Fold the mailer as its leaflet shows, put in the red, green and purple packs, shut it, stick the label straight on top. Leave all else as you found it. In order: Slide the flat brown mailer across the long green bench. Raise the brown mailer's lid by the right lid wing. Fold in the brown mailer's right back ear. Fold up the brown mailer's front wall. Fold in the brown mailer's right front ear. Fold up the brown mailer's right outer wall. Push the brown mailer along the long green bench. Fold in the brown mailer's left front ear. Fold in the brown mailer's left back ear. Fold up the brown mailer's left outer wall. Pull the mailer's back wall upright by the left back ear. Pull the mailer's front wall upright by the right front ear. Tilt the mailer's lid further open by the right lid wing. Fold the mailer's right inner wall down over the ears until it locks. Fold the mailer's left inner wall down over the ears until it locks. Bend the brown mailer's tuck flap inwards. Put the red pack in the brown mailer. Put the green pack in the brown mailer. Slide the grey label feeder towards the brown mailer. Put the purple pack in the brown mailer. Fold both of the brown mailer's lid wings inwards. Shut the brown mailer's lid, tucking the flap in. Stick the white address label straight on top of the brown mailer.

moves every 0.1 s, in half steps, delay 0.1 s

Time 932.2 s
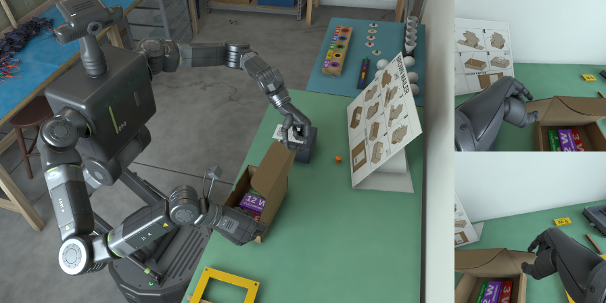C545 R502716393542573553573507432015t515525624i515568625m506543574r490540566l478539560e392712373 L536716457480573434403493522016t515475625i515432626m506456574r490460567l479461560e495696568

L497500500
hold
hold
Rt500506500i500495500 Lt500494500i500506500
hold
Ri500495500 Lt500494500i500506500
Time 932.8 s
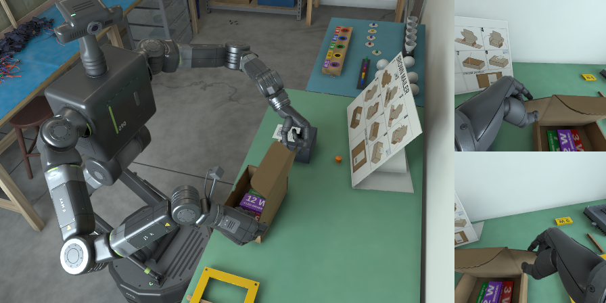C545 R503717393543573553573507432015t515525624i515568625m506543574r490540566l478539560e392713374 L536717457480573434403493522015t515475625i515432626m506456574r490460567l479461560e495696567

Rt500505500i501494500 Lt500495500i500506500
Rt500504500i501495500 Lt500495500i501506500
Rt500504500i501494500 Lt500495500i501506500
Rt499505500i500494500 Lt500495500i501507500
Ri500495500 Lt500495500i501506500
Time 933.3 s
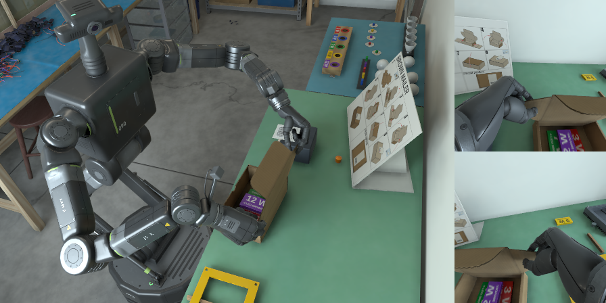C545 R503717393543573553573507432002t515534624i516558626m506543574r490540566l478539560e392713374 L536717457480573434403493522000t515465625i516443626m506456574r490460567l479461560e495696567

Rt500505500i501494500 Lt500495500i501505499
Rt500505500 Lt500497500i500503499
Rt500502500i500498500 Lt501492497i501510497m500500499r500500499l500500499
Rt501508497i501491497m500500499r500500499l501500499 Lt502485493i503517493m500500497r500500497l500500497
Rt502515494i503483493m500500497r500500497l501500497 Lt502480491i504523490
